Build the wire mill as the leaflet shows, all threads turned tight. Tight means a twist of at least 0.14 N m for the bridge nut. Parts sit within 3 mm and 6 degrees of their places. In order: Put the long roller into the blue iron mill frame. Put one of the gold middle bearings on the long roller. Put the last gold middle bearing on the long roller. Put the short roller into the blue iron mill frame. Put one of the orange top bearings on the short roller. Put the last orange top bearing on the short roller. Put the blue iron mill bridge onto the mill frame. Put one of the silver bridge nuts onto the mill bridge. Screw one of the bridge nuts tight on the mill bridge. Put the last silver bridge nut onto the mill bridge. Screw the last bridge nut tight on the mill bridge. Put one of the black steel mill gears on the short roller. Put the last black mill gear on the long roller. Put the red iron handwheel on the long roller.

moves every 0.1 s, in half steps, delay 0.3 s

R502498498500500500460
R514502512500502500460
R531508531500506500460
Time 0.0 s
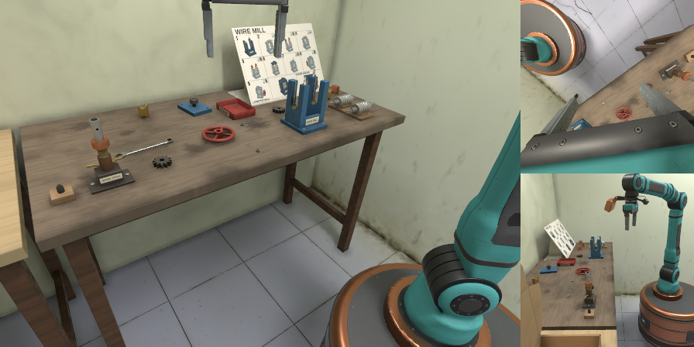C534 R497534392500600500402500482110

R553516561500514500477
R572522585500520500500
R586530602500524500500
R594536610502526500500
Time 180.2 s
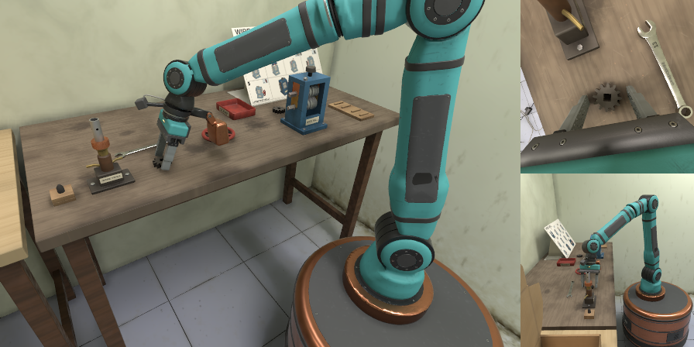C534 R440614426467593483454500589068

R502496498500500500490
R502496500500500500490
R502496500500500500490
hold
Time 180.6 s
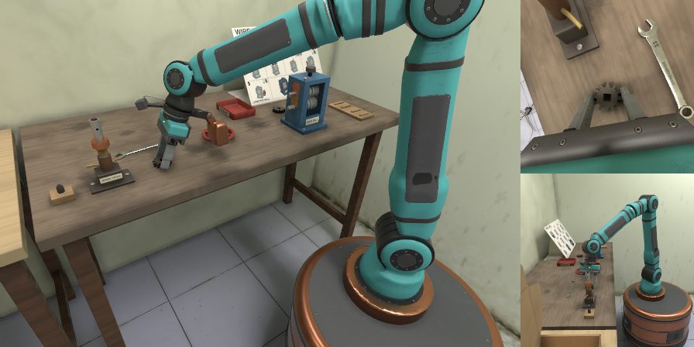C534 R440614426467593483454500589048

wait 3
R506472500504500496500
R516446506508500488500
R545424525515498472500
R577418546521496458500
R607426568527494445500
R628438581531492439500
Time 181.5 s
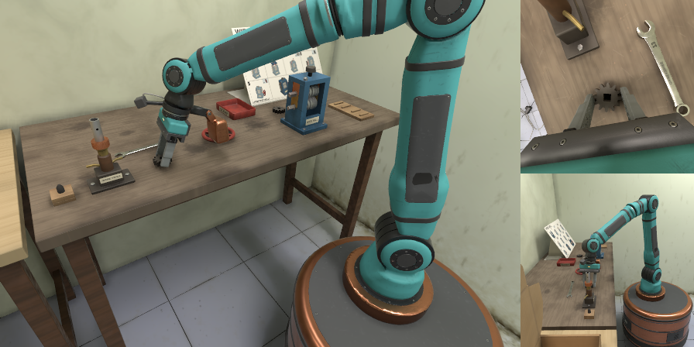C534 R441610427470594485454500589048

R640452591533492435500
R646460595535492435500
R648464597537492435500
R648466597537492435500
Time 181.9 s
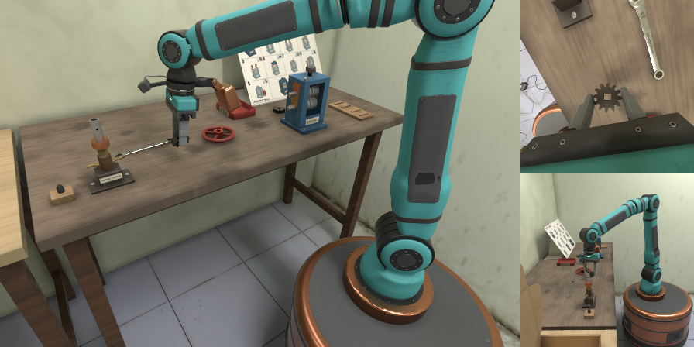C534 R457599437499600498451501587048

R648468597539492435500
R646470597539494435500
R646470597539494435500
R644470595539492435500
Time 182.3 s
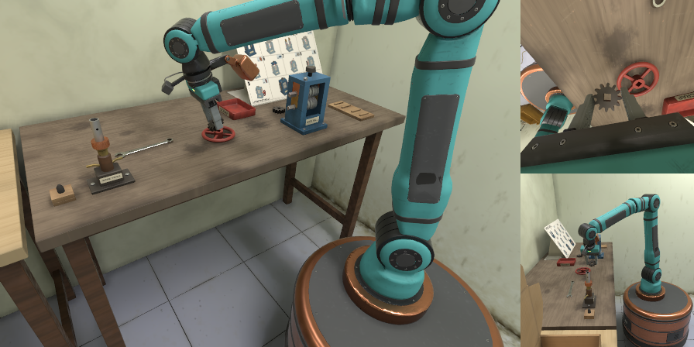C534 R480594453532593518447502585048

R638470591539492439500
R630472585537492443500
R614474576535494449500
R599478566529494455500
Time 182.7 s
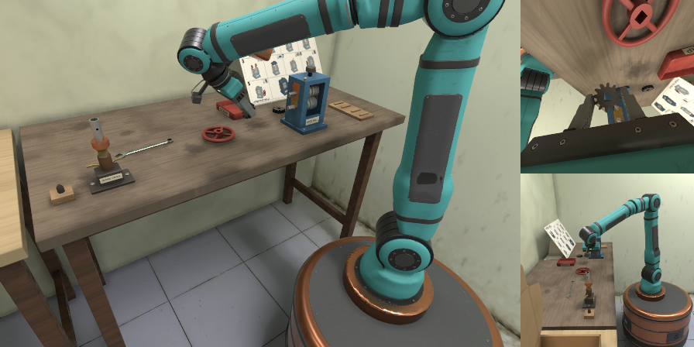C534 R503590469560571537445503583048

R579484552521496468500
R563490541514498478500
R541494525508498490500
R522498512
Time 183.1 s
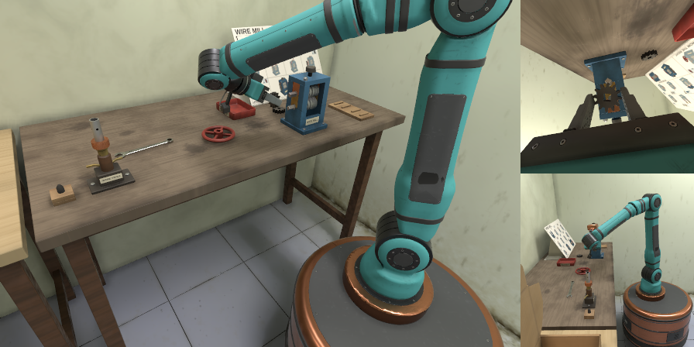C534 R521586481574544550443503582048

R510498504
hold
hold
hold
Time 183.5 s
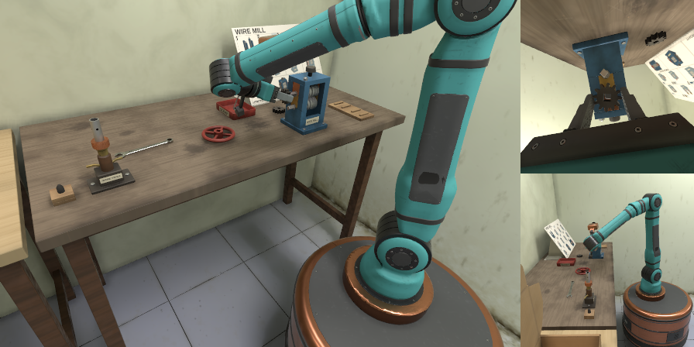C534 R527585486577537553442503582048

hold
R504496500
R508494502
R510494506
R512494506
R512496506
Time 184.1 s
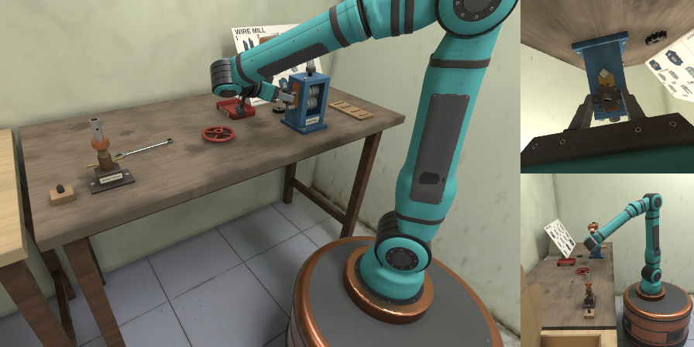C534 R528585486577537553442503582048

R514496506
R518498508
R522498512
R526496515
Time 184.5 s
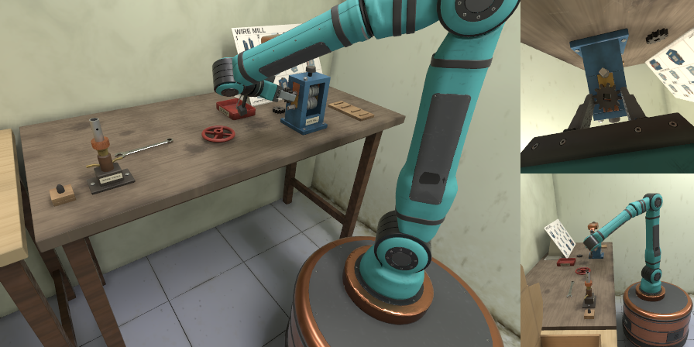C534 R529585487577537553442503582048

R524496515
R518496510
R510496504
hold
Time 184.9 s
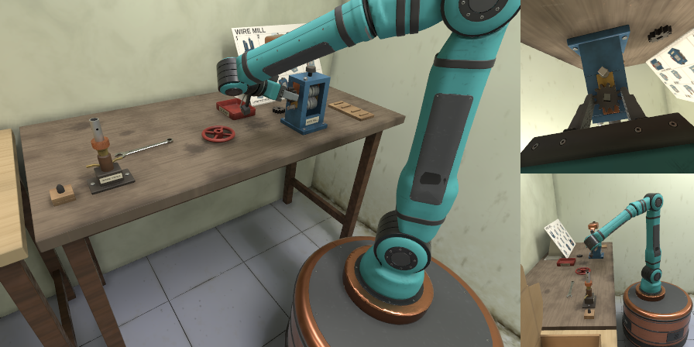C534 R532585489576537553442503582048

hold
hold
R502496500500500500515
hold
hold
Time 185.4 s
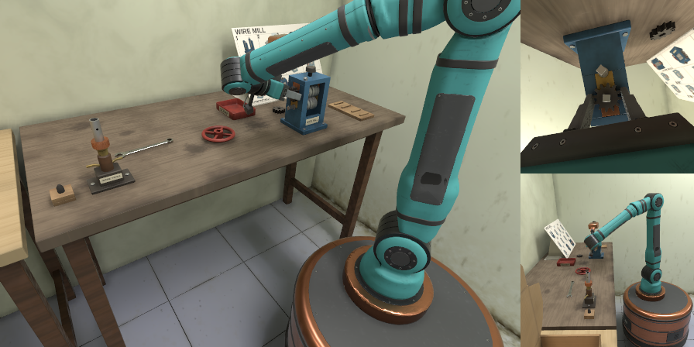C534 R534585490576537553442503582048

R502498498
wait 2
R480498482500500502500
R455494471496498506500
R431474473486494518500
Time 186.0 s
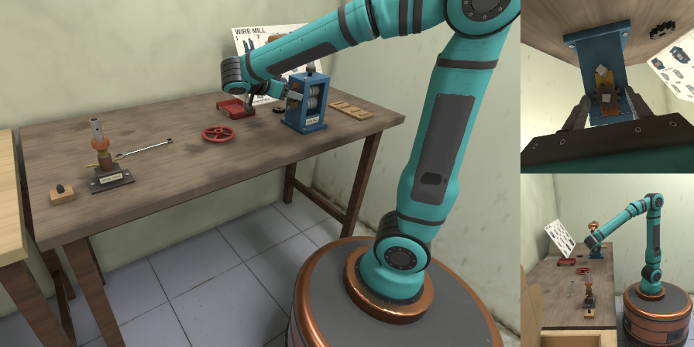C534 R534585490577537553442503582063

R426450492477488530506
R447420527467482543500
R473404561461478549500
R500400588457478553500
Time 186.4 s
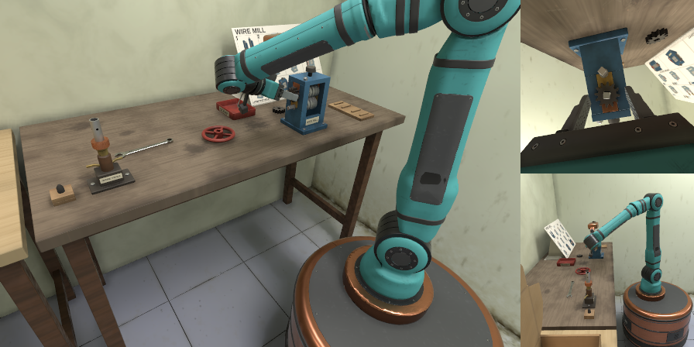C534 R526583487574543552441504580065

R514406608457476553500
R521432622455476551500
R525462632455476549500
R525510630453476547500
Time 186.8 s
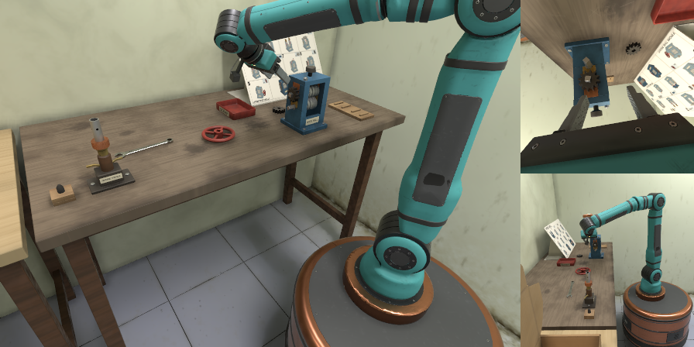C534 R521570496553571546432504573069

R523552620451478545500
R518594592449478543500
R511624566449478541500
R507636536449478539500
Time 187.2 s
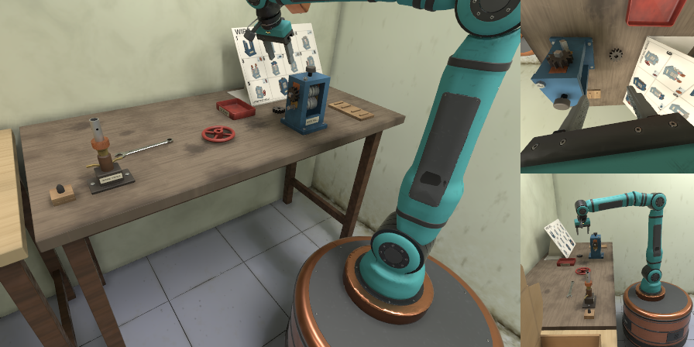C534 R524565517526592529422503562069

R502636518451480535500
R500622504457482529500
R498606498463486525500
R500586496472490517500
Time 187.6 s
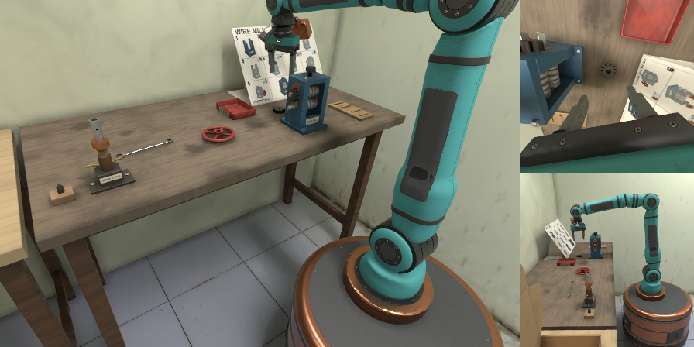C534 R526585527503600502414502551069

R502568496482494510500
R502544496
hold
hold
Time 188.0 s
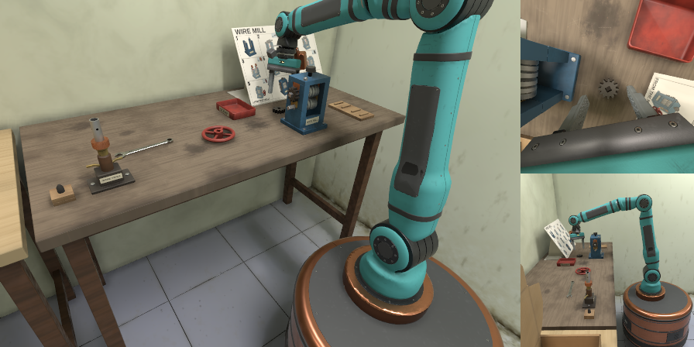C534 R525602527491598481410500544069

hold
hold
hold
hold
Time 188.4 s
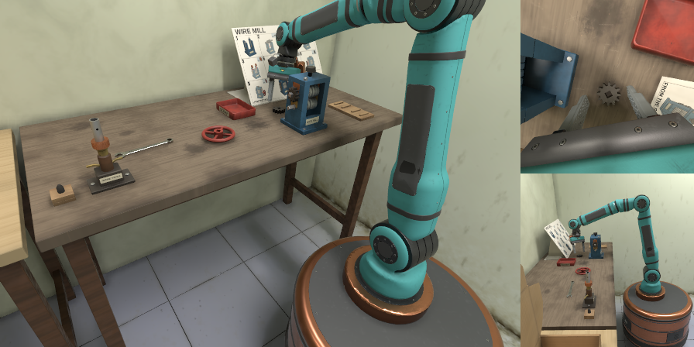C534 R525606527490597478410500543069

R502512502
R502528504
R502542504
R502544502
R502532500
hold
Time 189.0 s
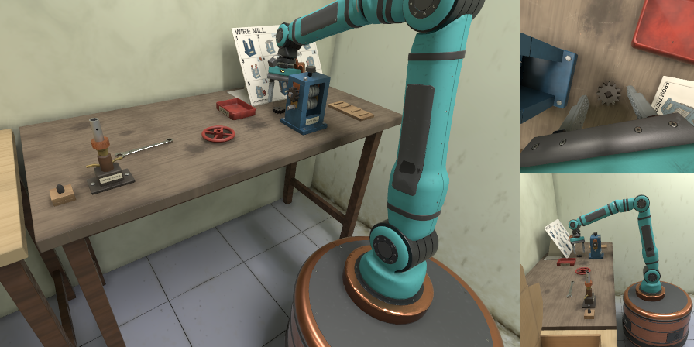C534 R525609528490597478410500543069

hold
R502498498500500500460
R502498498500500500460
R502498498500500500460
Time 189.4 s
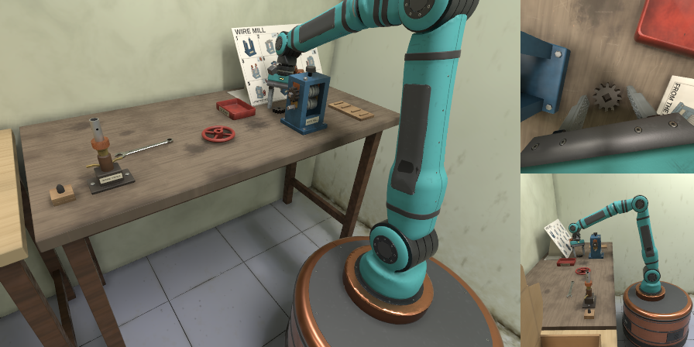C534 R525615528490597478410500543069

R502498500500500500490
R502498500500500500490
R502498500500500500490
hold
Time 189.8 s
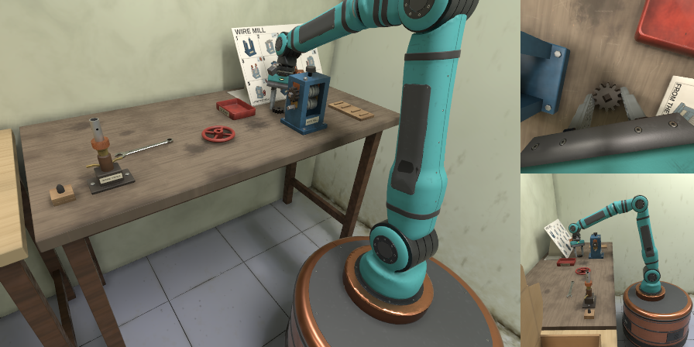C534 R525615528490597478410501543048

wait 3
R502468498504502498500
R504438500508502494500
R506398500518502484500
R510370498527502473500
R512352494533504463500
R514342488537504459500
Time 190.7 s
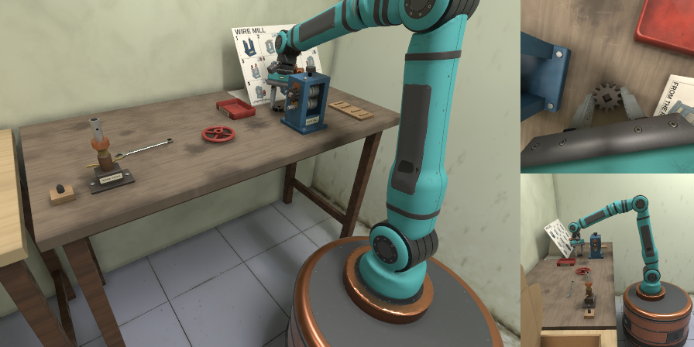C534 R526610528492598481410501544048

R515340476537504457500
R517342462537504457500
R521352438537504457500
R524368413535504457500
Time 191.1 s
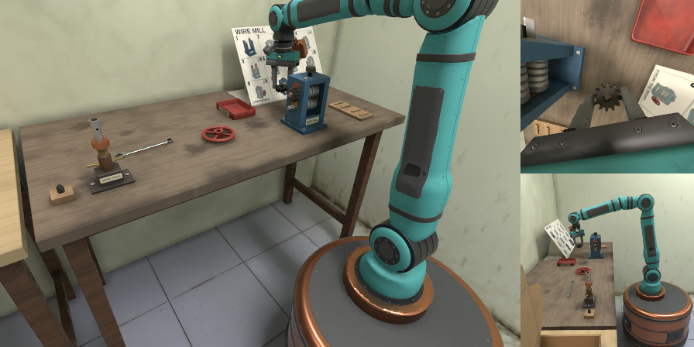C534 R527587527511599499412510547048

R528400387535506455500
R527436367535506455500
R519478356535506453500
R509514356533504453500
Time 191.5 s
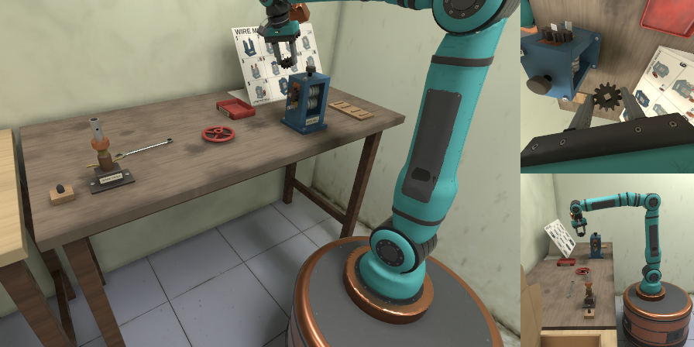C534 R530564517534592518417520552048

R491552370531504453500
R476582388531504453500
R462608413531506453500
R455622433531506453500
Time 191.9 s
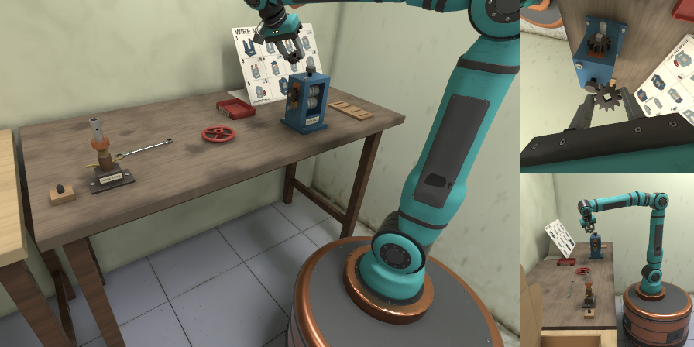C534 R533560495556575534425529559048

R455626453529506455500
R461624473527506455500
R480608498523504462500
R502588522519504466500
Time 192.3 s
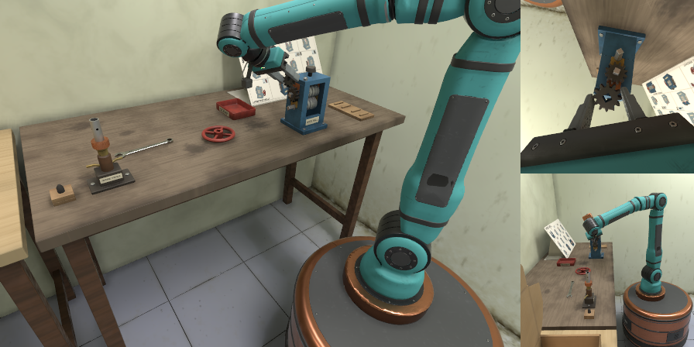C534 R527576481574551544435535567048

R523556536513502476500
R533528539510502486500
R527508527
R516500514502500498500
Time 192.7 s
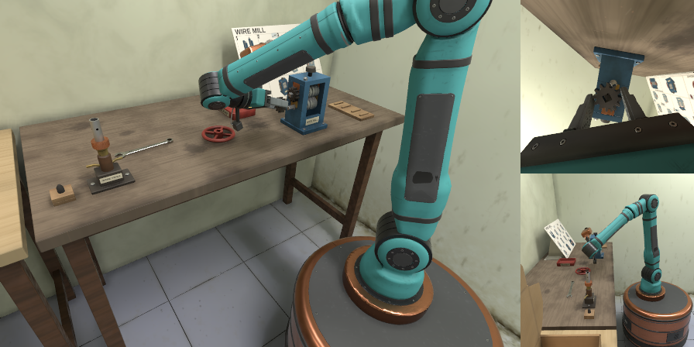C534 R524593481584527548445539574048

hold
hold
hold
hold
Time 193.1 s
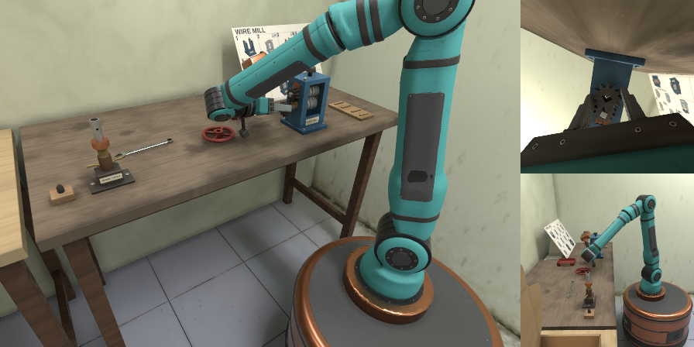C534 R527596486585522548447539575048

hold
R506496502502500500500
R510496504
R514496506
R514496506
R512496506
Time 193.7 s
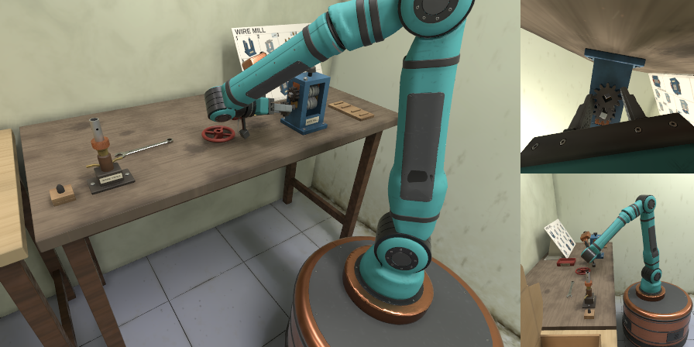C534 R528596486585522548447539575048

R512496506504500500500
R508498504516500510500
R506498502528500519500
R504498500539500527500
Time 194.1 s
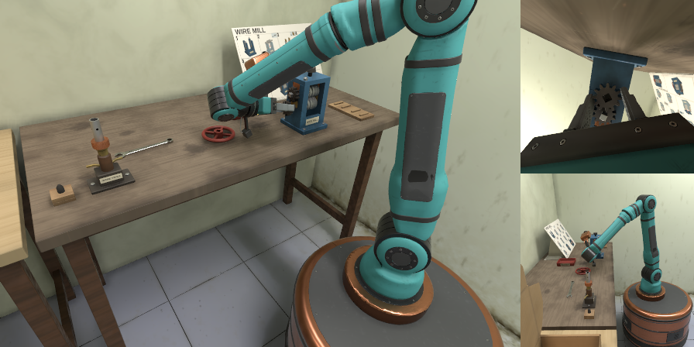C534 R530596487585522548447539576048

R502496500543500529500
R502496500545500531500
R502496500547500531500
R502496500547500531500
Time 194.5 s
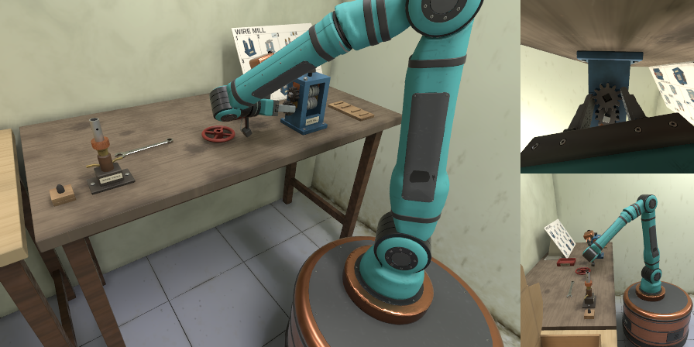C534 R530596488582523552444518581048

R502496500547500531500
R502496500545500531500
R502496500543498529500
R502496498530500521500
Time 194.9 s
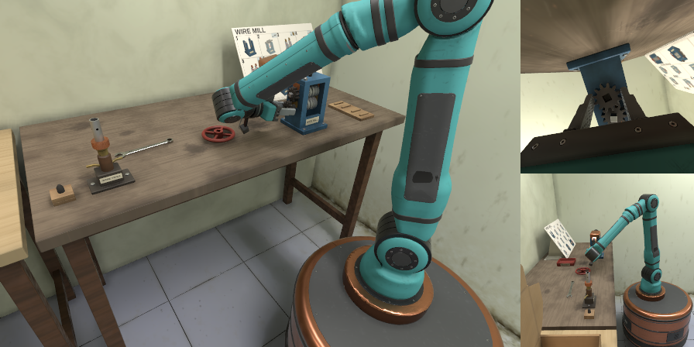C534 R530596488578523558443487581048

R502496498516500510500
R504496500498500498500
R506496502488500490500
R512496506488500490500
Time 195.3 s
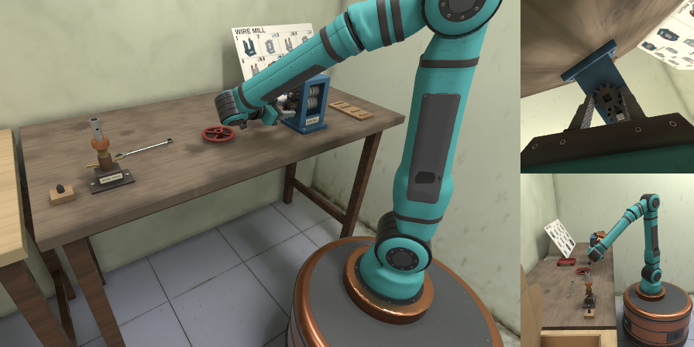C534 R530596488575522563446464576048

R516496510492500494500
R520496512
R520496512
R516496508
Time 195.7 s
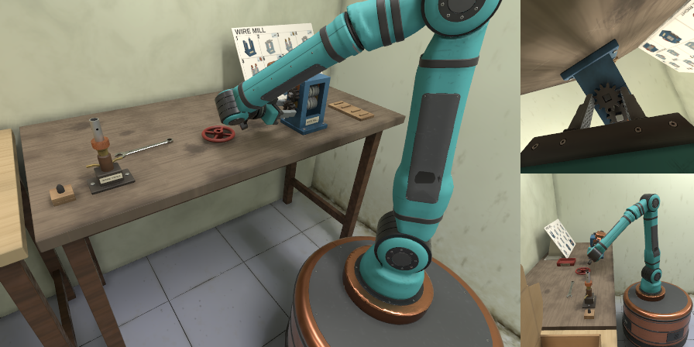C534 R531596489576522561445471578048

hold
hold
hold
R504496500502500500515
